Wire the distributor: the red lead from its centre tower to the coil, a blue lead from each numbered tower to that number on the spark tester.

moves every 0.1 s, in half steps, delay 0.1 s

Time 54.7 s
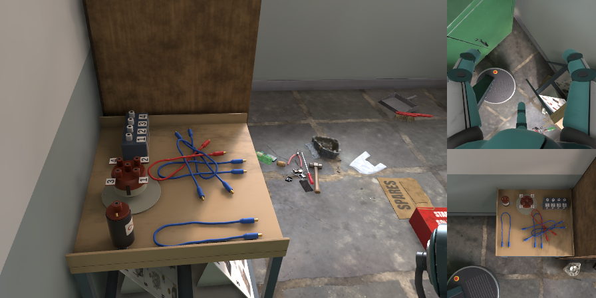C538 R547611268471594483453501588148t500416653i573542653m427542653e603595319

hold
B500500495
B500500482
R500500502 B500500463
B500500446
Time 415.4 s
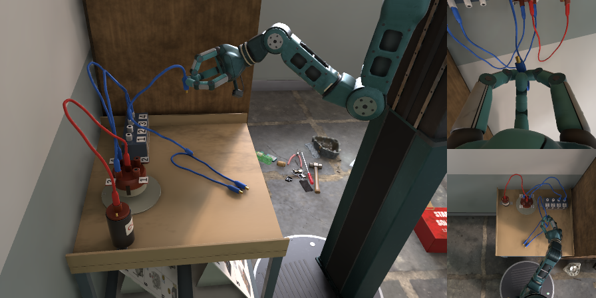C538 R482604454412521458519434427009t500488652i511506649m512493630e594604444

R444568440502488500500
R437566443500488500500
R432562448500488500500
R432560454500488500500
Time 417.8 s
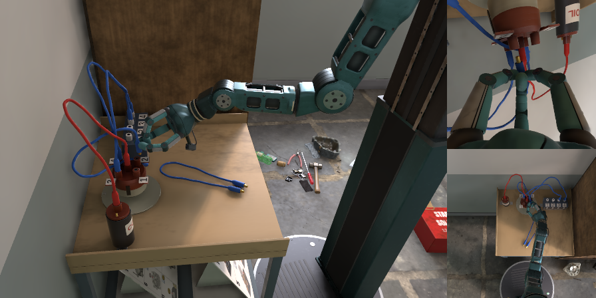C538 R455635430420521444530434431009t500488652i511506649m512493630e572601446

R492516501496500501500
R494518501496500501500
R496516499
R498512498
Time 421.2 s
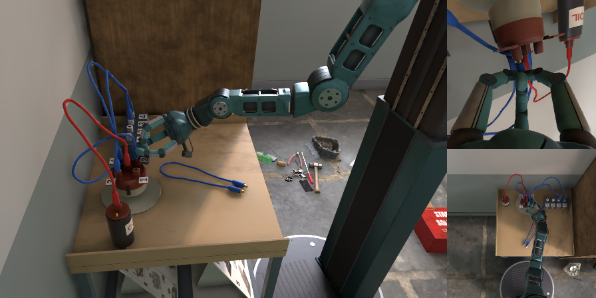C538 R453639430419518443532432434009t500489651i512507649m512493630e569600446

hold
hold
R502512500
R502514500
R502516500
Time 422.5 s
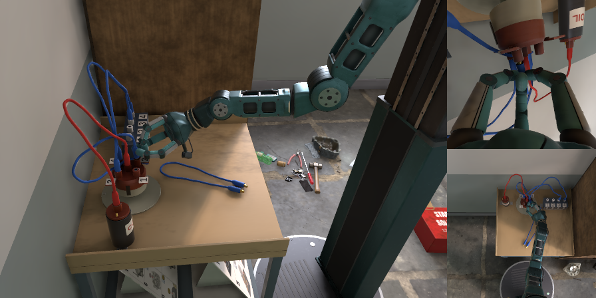C538 R453640430419517444532432434008t500490651i512507649m512493630e568600446

R504524501
hold
R504524499
hold
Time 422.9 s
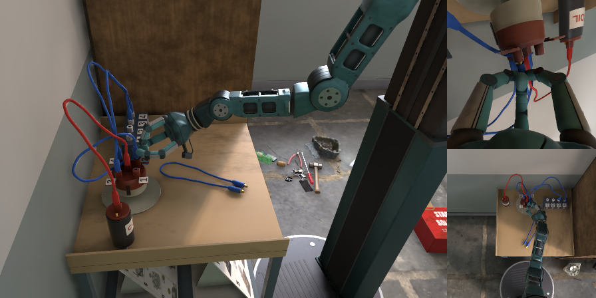C538 R453640430419516444532432434008t500490651i512507649m512493630e568600446

hold
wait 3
R504526501
R504528501
hold
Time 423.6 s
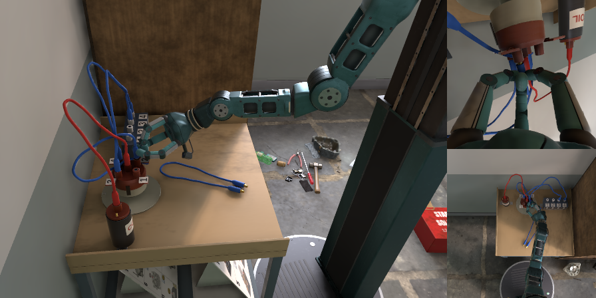C538 R453640430419516444532432434008t500490650i512507649m512493630e568600446

R504528499
R502530498
hold
R504530499
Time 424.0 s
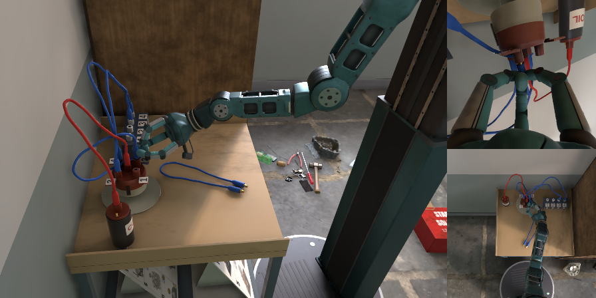C538 R454640430419516444533432434008t500491650i513507649m512493630e568600446

R502526498
hold
R504524499
hold
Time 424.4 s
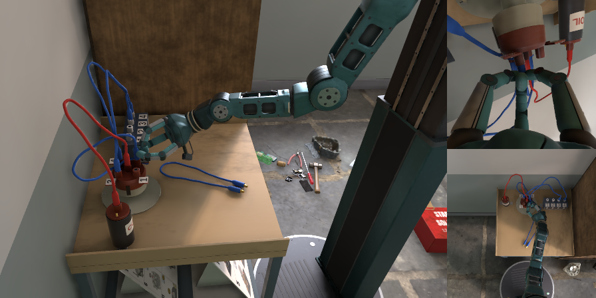C538 R454641430419516444532432434008t500491650i513507649m512493630e568600446

hold
R504518499
R504508499
R502500498
R502494498
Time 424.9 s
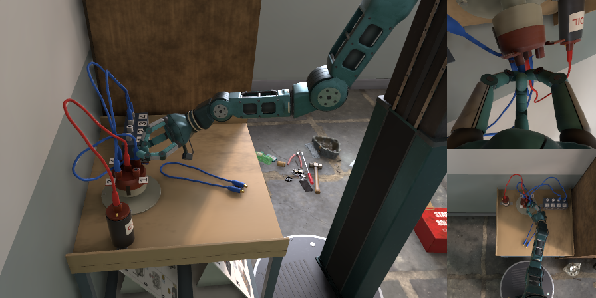C538 R454641430419517444532432434008t500491650i513507649m512493630e568600446

R502494498
hold
hold
Rt500488499i512507500
Rt500483500
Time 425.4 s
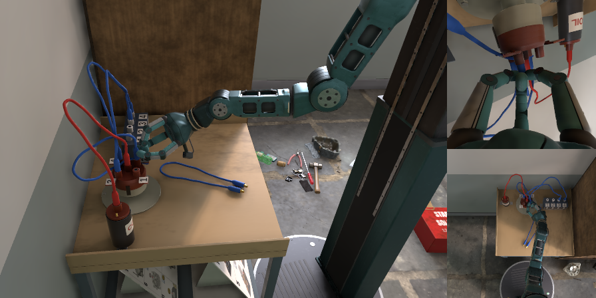C538 R454641430420519444531432433008t500491650i513507649m512493630e569600446

Rt500483500i512507500
Rt500490498i509505502
Rt500502498i500500503
Rt500507499i497498503
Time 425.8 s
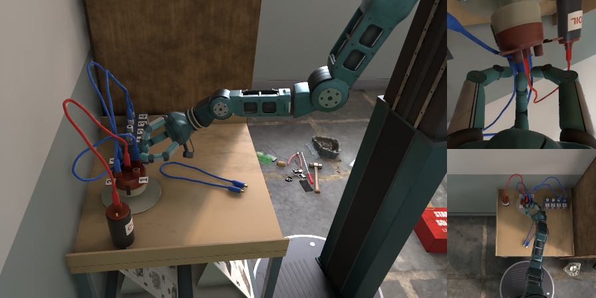C538 R454640430420519443531432433029t500474649i524514649m512493630e569600446

Rt500508499i495497502
Rt500505500
R500500502
Rt500501500
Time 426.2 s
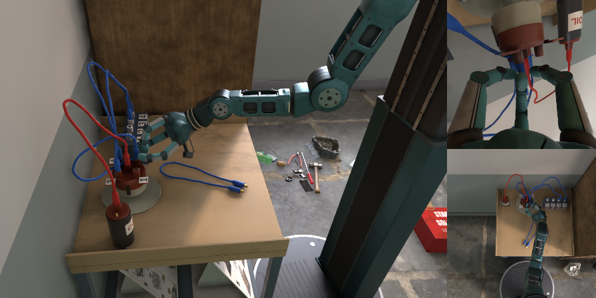C538 R454640430420519443531432433021t500481648i521512652m512493630e569600446

R500500500
hold
Rt500499501
R504496503
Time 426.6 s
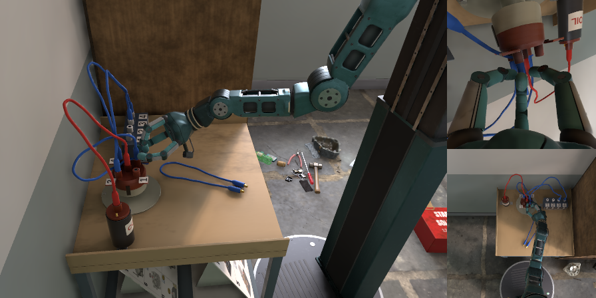C538 R454640430420519443531432433020t500482648i521512652m512493630e569600446

R509494505
R518490513
R526486518502500498500
R528486520507498493500
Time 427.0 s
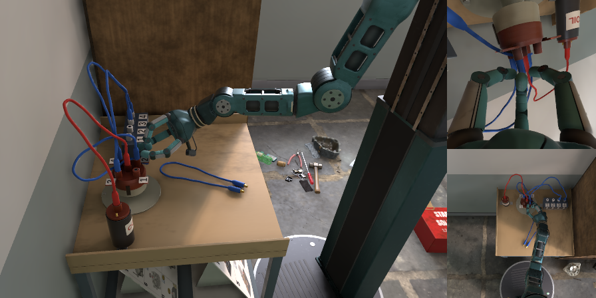C538 R456639432420519443531432433021t500481649i521512652m512493630e571601446

R528490518514494486500
R523496511523490477500t500499501
R519504507532490470500
R514508504537492469500
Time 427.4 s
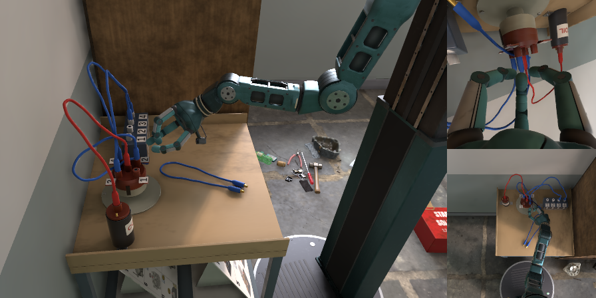C538 R462638435426536443526438426021t500481649i521512652m512493630e575602447

R514512502541496469500
R514510502544500472500
R514510500548502474500t500499500
R516512500549504480500t500498501
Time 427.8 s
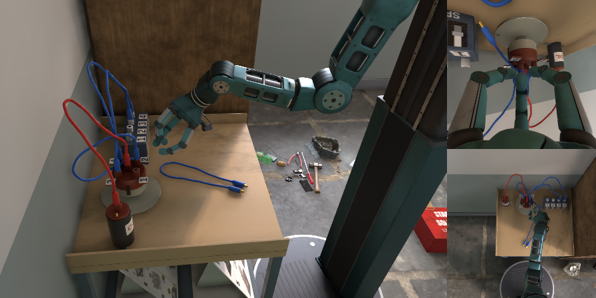C538 R465641436437565457516457411021t500481650i521512652m512493630e571601445

R516514500551506485500
R516516500550510491500t500499501
R516514500551512497500t500499501
R516516500552512503500
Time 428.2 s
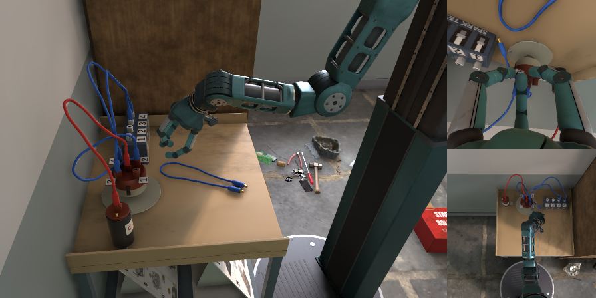C538 R469644437443581487508489401022t500479651i521512652m512493630e568600440

R516516500551512509500t500499501
R514514500545512512500t500498501
R514512500537510513500
R510508499527508512500
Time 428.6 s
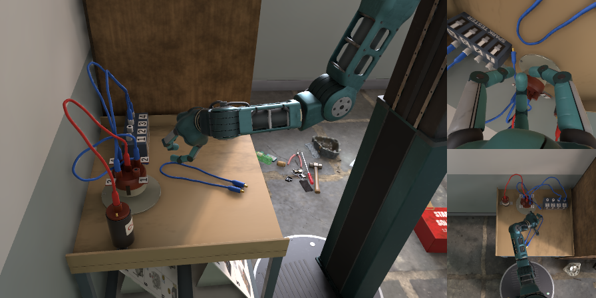C538 R472647438438577519499523403024t500477652i521512652m512493630e568599435

R506506501517504508500
hold
hold
R500500500
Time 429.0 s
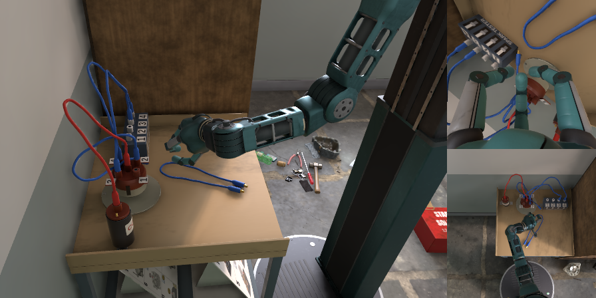C538 R473648438435571528496533406024t500476652i521512652m512493630e568599432

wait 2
R498500500499498496500
R496500501497496492500
R491498505492492485500
R487498506489488478500
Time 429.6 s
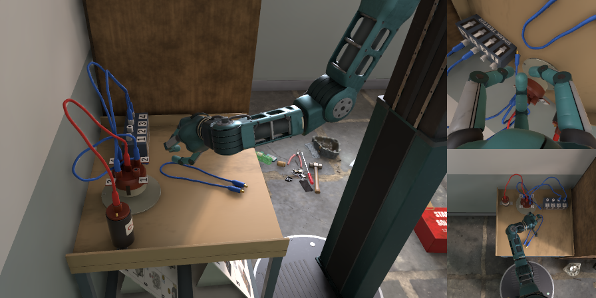C538 R473648438438574526499532405024t500476652i521512652m512493630e568599433

R481498507484482472500
R475498507478476467500
R473498508476470466500
R470498510476466470500
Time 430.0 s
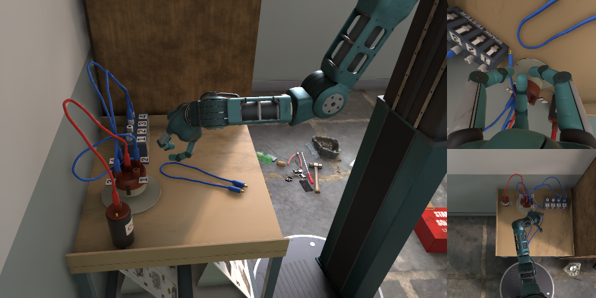C538 R469648439452588507517518403024t500476652i521512652m512493630e564598435

R470500512475462476500
R468498512472458484500
R468498512475456495500
R466500512475456503500
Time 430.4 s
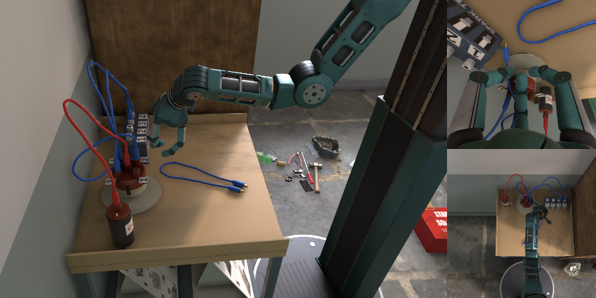C538 R463648441468592479544496411024t500476652i521512652m512493630e556595440

R466502512480458513500
R468500510483462520500
R473500508489470525500
R477500507493478523500
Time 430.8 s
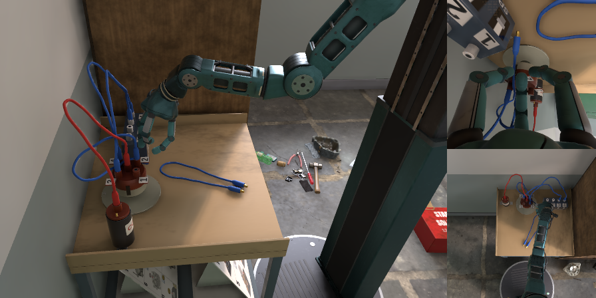C538 R456648442468585458569490428024t500476652i521512652m512493630e552593447

R485502504495486520500
R492500503498492514500
hold
hold
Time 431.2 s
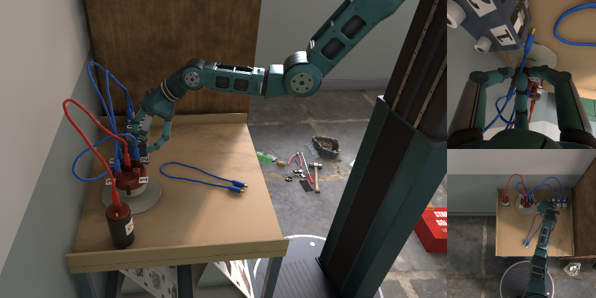C538 R453648443462580453576497435024t500476652i521512652m512493630e552593450

R500500500
hold
R498502500
R498504498
R497510494500498500500
R493518489
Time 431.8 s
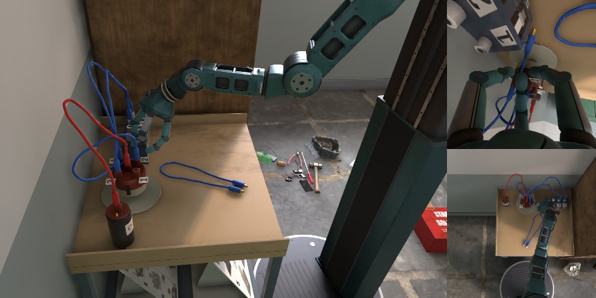C538 R452648443462580453576498435024t500476652i521512652m512493630e552593450

R490526486
R490530485
R490528485
R494522487
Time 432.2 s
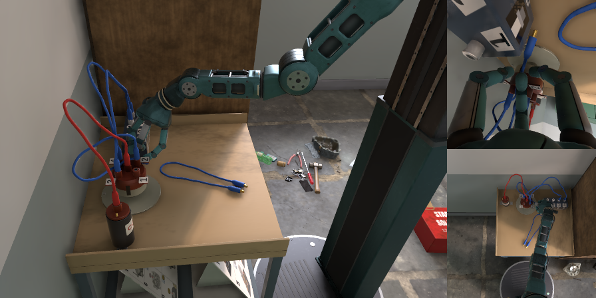C538 R451654440463580453576497435024t500476652i521512652m512493630e550591449

R495514491
hold
R500502500
hold
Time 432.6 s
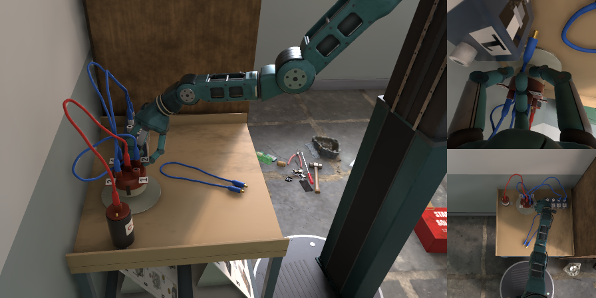C538 R450656439462580453576498435024t500476652i521512652m512493630e547590448

hold
R500500500t500517499i489494500
hold
Rt500514499i488493499
Ri491495498
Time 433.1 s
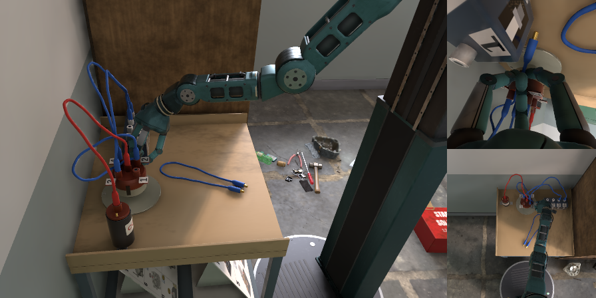C538 R450656439462580453576498435009t500490652i513508653m512493630e547590448

Ri493496498
hold
hold
hold
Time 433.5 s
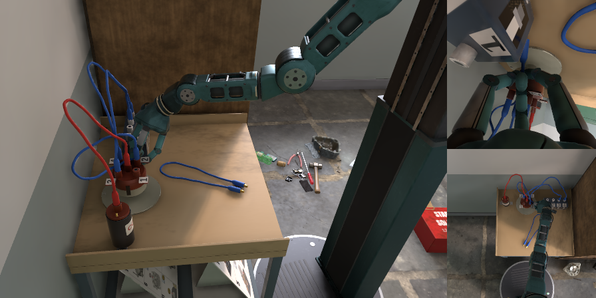C538 R450656439462580453576497435007t500491652i512507654m512493630e547590448

hold
R502498500500502498500
R506496503503506496500
R513492506507510495500
R519488509509512491500
R525488511512516487500
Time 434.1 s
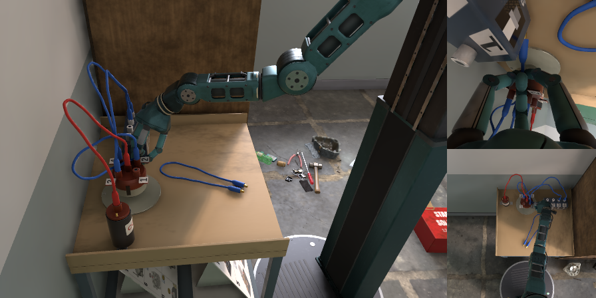C538 R451656439463582456574497432007t500491652i511507654m512493630e549591448

R530492516516520484500
R534500519519520482500
R532508518517518482500
R526516518514516486500
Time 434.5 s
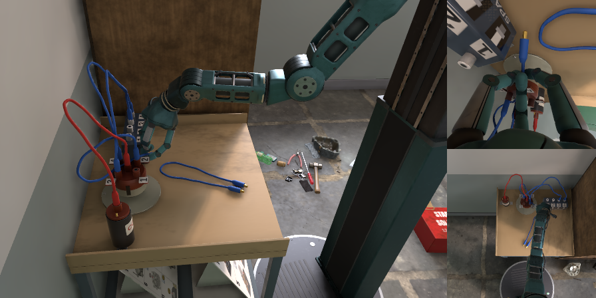C538 R457654443466589469564498423007t500491653i511507654m512493630e553593445

R522522517512514487500
R518524517508510489500
R513520512505506493500
R507514509503504494500
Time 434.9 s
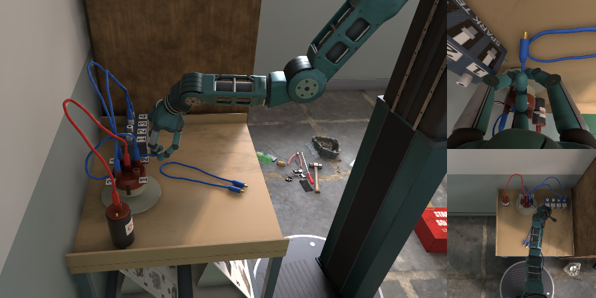C538 R462658447472594480556499417007t500491652i511507654m512493630e553593444

R503510505
hold
hold
R500500500502500500500
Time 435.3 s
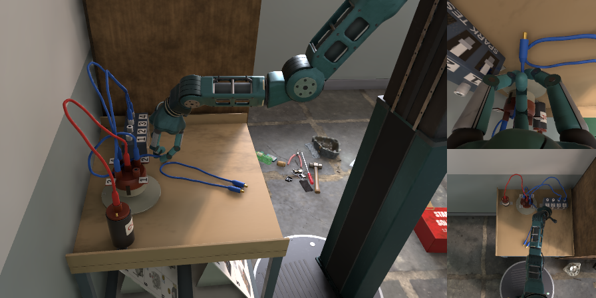C538 R463661448474595481554498416007t500491652i511506654m512493630e552593444

hold
hold
hold
Rt500488500i509505499
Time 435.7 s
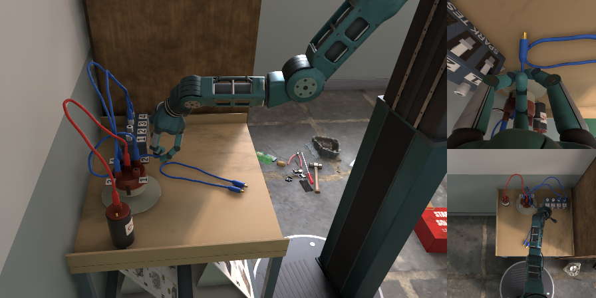C538 R463661448474595482554499416007t500491652i511506654m512493630e552593444

Rt500485500
hold
hold
hold
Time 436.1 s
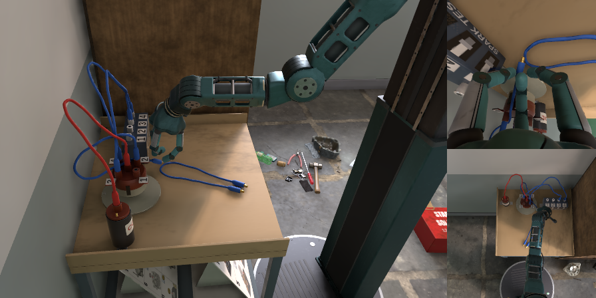C538 R463661448474595482554499416021t500478652i518511653m512493630e552593444

hold
hold
hold
hold
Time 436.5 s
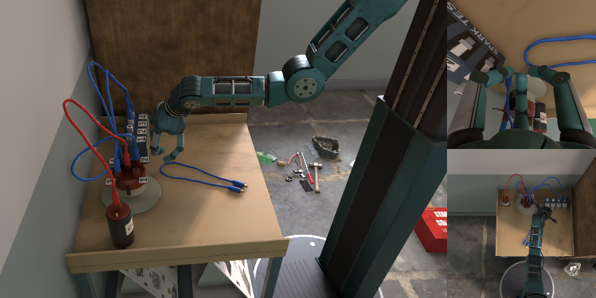C538 R463661448474595482554499416023t500476652i520512653m512493630e552593444

hold
hold
hold
hold
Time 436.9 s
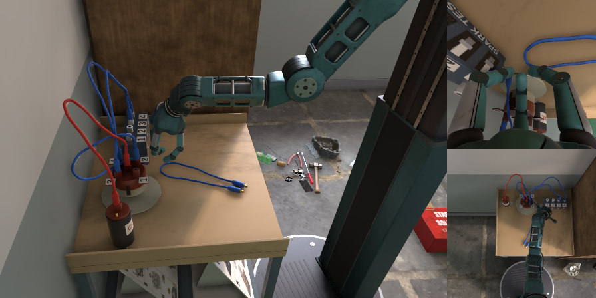C538 R463661448474595482554499416023t500476652i520512653m512493630e552593444

hold
Rm492505511
Rm482511516
Rm481511516
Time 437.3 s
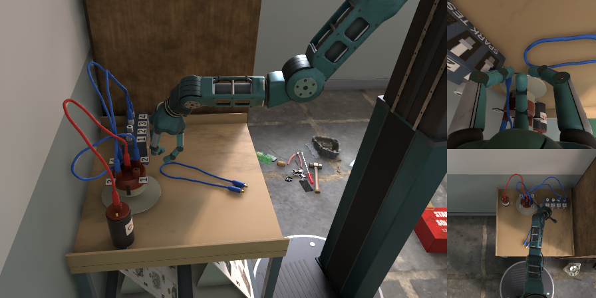C538 R463661448474595482554499416022t500476652i520512653m510494632e552593444

Rm480512513
Rm482510509
hold
Rm493504502
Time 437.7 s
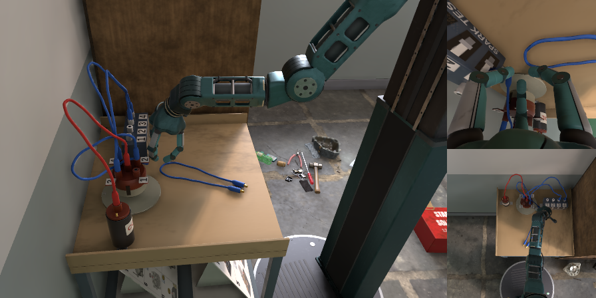C538 R463661448474595482554499416025t500476652i520512653m487508651e552593444

hold
hold
Rt500522496
Rt500531486
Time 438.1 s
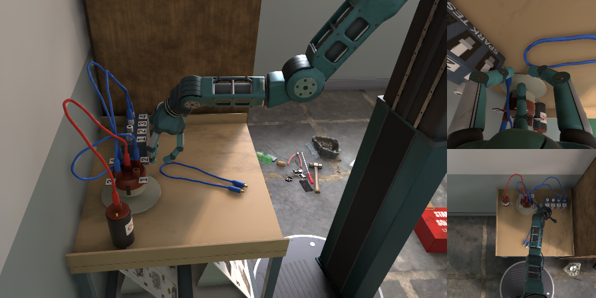C538 R463661448474595482554499416029t500477652i520512653m480511653e552593444

Rt500535475
Rt500531469
Rt500524472
Rt500515481
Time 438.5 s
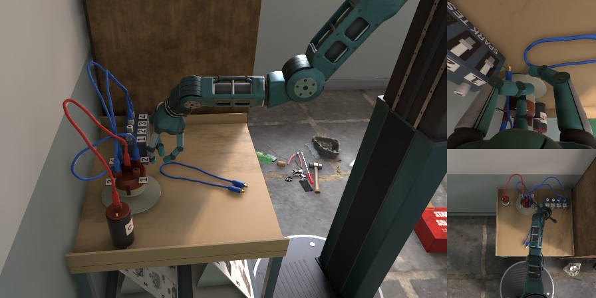C538 R463661448474595482554499416027t500520624i520512653m480512653e552593444

Rt500505487
hold
Rt500499495
Rt500499496
hold
